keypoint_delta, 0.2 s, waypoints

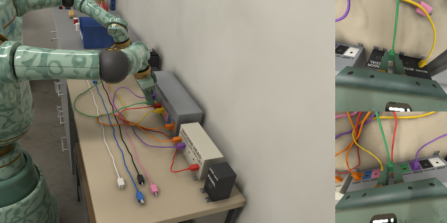R 6 631 1039, 29 95 11, -36 1 93, 14. L -94 632 1297, 30 95 12, -35 0 94, 14. Base. Camera 705, 7 54 84, 99 -12 0

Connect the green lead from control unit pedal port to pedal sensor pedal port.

R497501506495501514505501488 L502501493505501488495501514 B500500500
